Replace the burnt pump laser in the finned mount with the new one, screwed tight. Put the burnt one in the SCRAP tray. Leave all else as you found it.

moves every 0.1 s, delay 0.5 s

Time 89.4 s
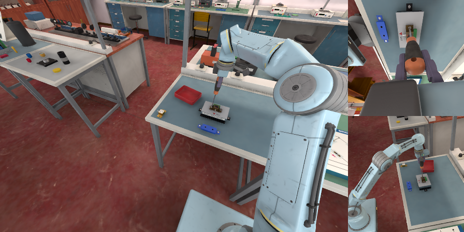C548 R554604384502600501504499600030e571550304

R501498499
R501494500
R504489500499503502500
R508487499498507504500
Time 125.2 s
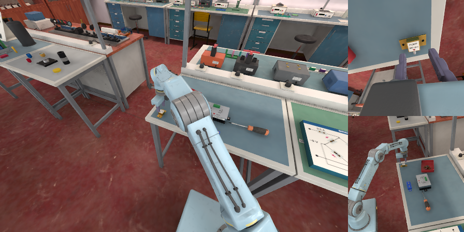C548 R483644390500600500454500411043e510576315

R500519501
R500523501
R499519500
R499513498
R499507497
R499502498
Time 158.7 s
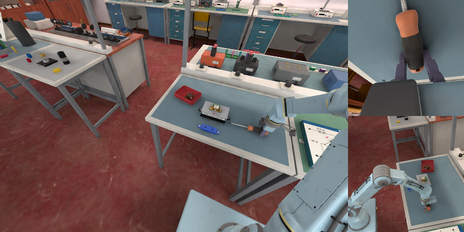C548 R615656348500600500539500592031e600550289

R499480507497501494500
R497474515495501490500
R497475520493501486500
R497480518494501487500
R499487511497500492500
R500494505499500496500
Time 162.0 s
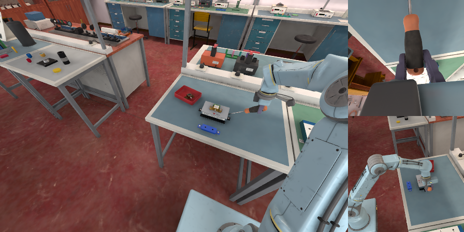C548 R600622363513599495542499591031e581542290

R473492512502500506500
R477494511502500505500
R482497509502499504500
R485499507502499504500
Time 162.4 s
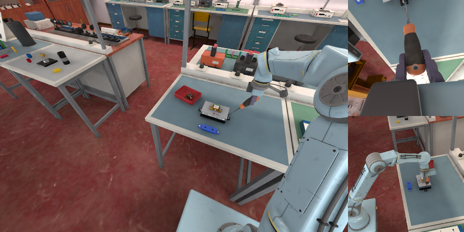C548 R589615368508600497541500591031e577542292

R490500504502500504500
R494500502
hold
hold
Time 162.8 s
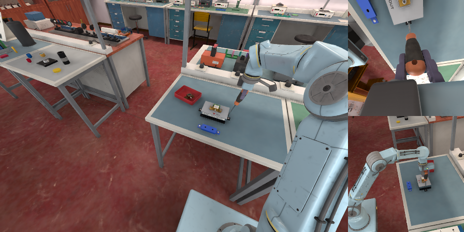C548 R579612373504600499542500591031e574543294

hold
R503500498
R507499496
R509494496500497502500
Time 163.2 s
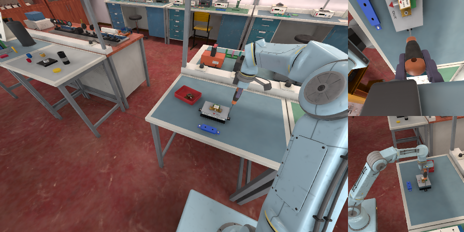C548 R576612374502600500542499591030e574543294

R509487497500494500500
R506478498500489499500
R503473499500485499500
R499479502500479500500
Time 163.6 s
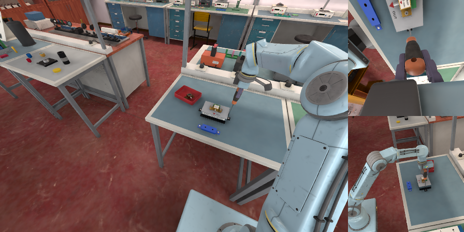C548 R578612373500600500541500591030e575543293

R496489504500474500500
R493496507500469500500
R492498507500468500500
R494500506501474500500
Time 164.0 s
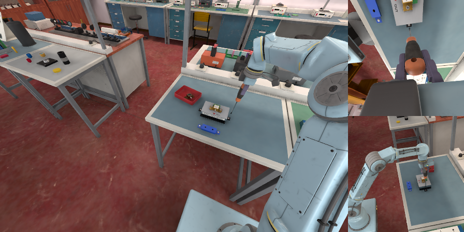C548 R580602373500600500523500597030e576541291

R496501503501484500500
R498500501500493500500
hold
R500500501500500500500
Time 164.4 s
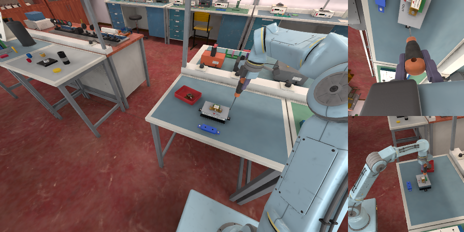C549 R577600375500600500478500598030e577543293

hold
R500500500
hold
hold
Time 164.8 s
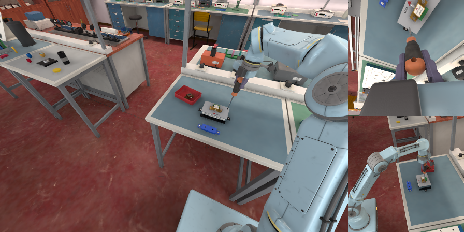C548 R576600376500600500468500595030e577544294

hold
R491500503500500499500
R483500505
R480501506501499499500
R483503505
R489505503501500499500
R495506502
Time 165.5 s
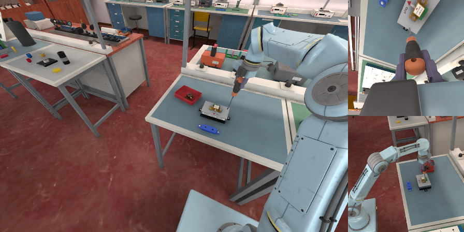C548 R575600377500600500468500595030e576544295

R499504501
hold
hold
hold
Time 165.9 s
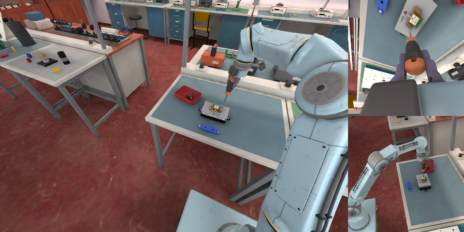C549 R567602379502600502467499595030e573544296

R500501500
R500502499500503500500
R498502499500516500500
R496501499500530500500
R495501500500537500500
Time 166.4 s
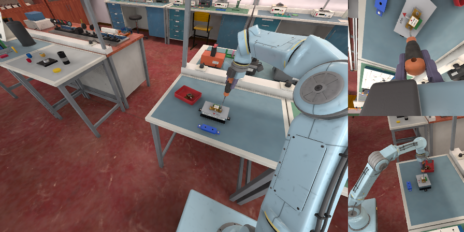C548 R567603379502600502467499595030e573544297

R495501500500538500500
R495500501500537500500
R495499502500538500500
R495500503499538501500
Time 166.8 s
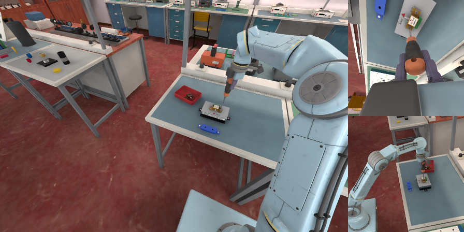C548 R566604378503600501498499600030e572544296

R496500503499538501500
R497501503500537500500
R497501503500537500500
R498500505499538500500
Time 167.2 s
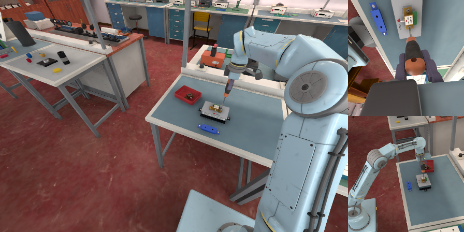C548 R564604379503600500547498588030e567544297

R498500505499539500500
R499501506499545500500
R500501506499551500500
R501502507499555500500
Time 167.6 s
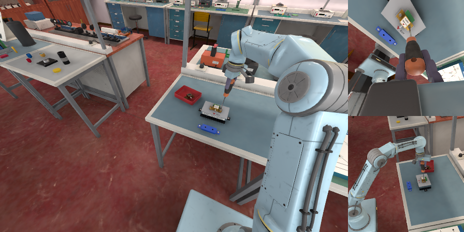C548 R563604380502600499588499548030e564545299

R503502506499555499500
R505502505499555500500
R506503504498555500500
R506503503498555500500
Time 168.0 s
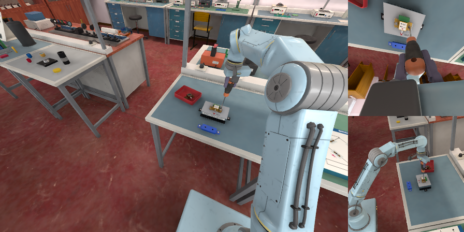C549 R562604383501600498598499482030e560547302

R506503502498554500500
R507504500498555501500
R507504498498555501500e497500500
R506503497498556501500e495499499
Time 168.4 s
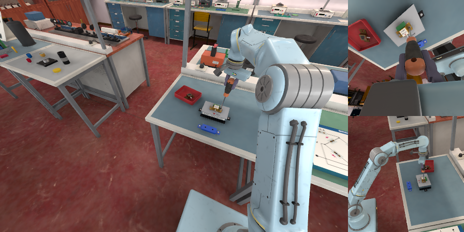C548 R564604386499600499544500410030e557549305

R506503496498555501500e492500499
R504503495498554501500
R503503493499553501500
R502503494499547501500
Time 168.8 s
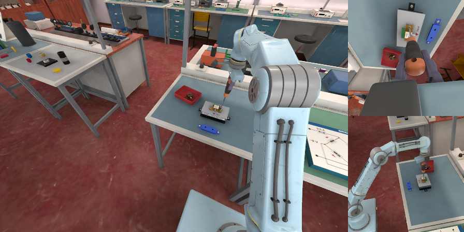C548 R567604386499600500472500404030e554549305

R501503496499527501500
hold
hold
R499503500
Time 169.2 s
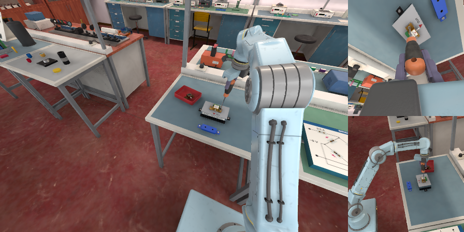C548 R569604384499600502411500455030e550548304

R499502500
R499498500
R499494500499493501500
R498495502500473501500
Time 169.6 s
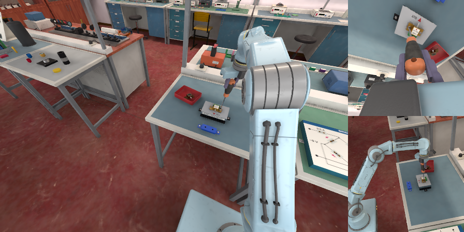C548 R570604383499600502402500478030e548548304

R498499505501455500500
R495500506500447500500
R494499505500446500500
R494500503500446500500
R494500502501446500500
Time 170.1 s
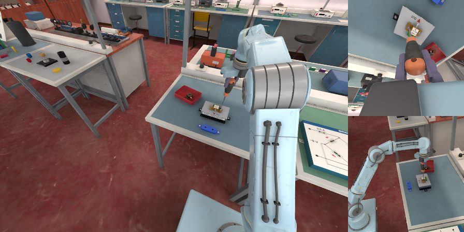C548 R569603384498600501408499461030e550548304

R493500501501445500500
R493500499501445500500
R493499497500445499500
R494500496500445499500
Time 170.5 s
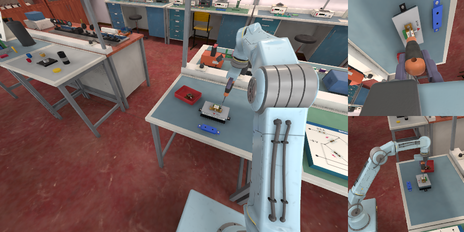C548 R567603386498600499465498407030e554550306

R495500495500445500500
R496500494501445500500
R497500494501445500500
R498499493500445500500
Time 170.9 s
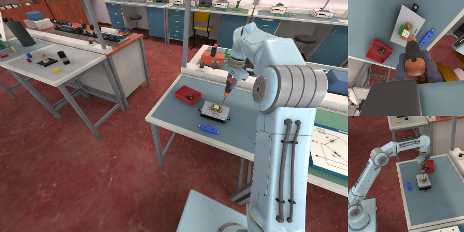C548 R564603386499600498545498411030e557549305

R500500493500445500500
R502500493501445500500
R503500493501446500500
R504500494501447499500
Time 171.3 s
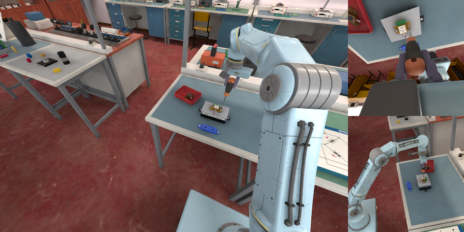C548 R562603383501600497596499474030e560547303

R505500496501448499500
R506500497500448500500
R507500497500447500500
R506500499500449500500
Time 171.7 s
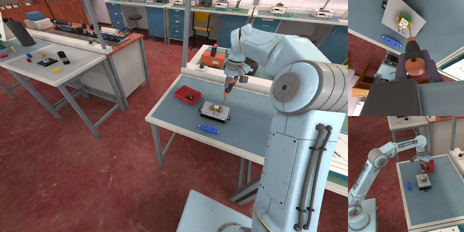C548 R563603380502600499578499562030e564545299

R506499500501450500500
R505500501501464500500
R503500500500484500500
hold
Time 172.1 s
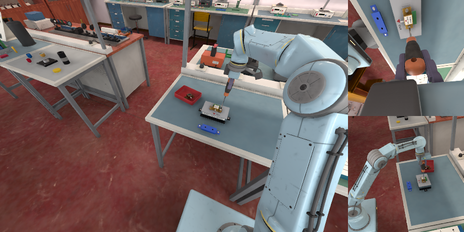C549 R565603379503600500520499598030e569544297

hold
R500500500500500500500
R500504500
R499507500500503500500
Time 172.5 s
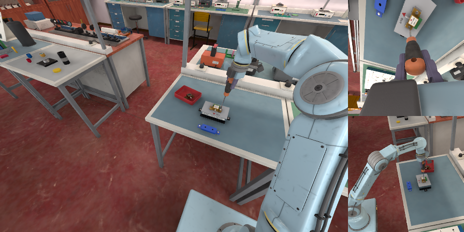C548 R567603379502600502468499595030e573544296

R497506500500521500500
R494502499500540500500
R493502500499549500500
R493502502499552501500
R494502503499553501500
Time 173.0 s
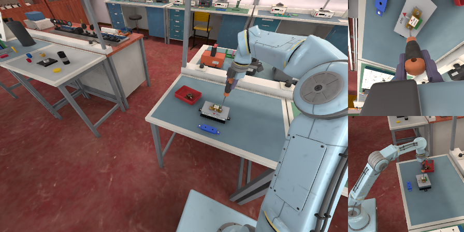C548 R567604379502600502469499595030e573545297

R494502504499553500500
R495502505499554500500
R496502506499554500500
R498502506499555500500
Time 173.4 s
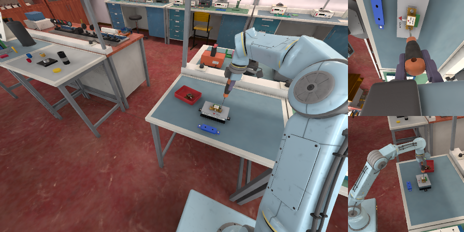C548 R565605379503600501527499596030e568544297

R499502507499556500500
R500502507499555500500
R502502506498556500500
R503502506498556500500e496507508
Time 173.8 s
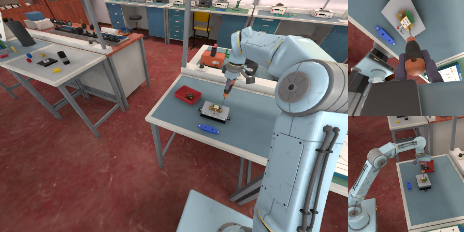C548 R562604381502600499592499539030e563545300

R505503505498555501500e497506507
R506503504498556501500
R506503502498556500500
R506503501498556500500
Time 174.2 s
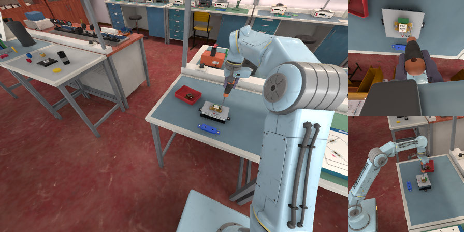C548 R562604384501600499594499467030e559548303

R507503500498556501500
R507503499498555501500
R505503497498555501500
R505503495498555501500
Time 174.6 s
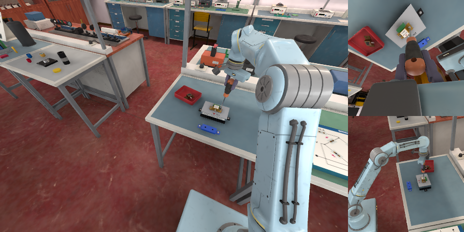C548 R564605386499600499539500408030e556549305

R504503495498555501500
R503503494498555501500
R501501495499543501500
R500496497499521501500
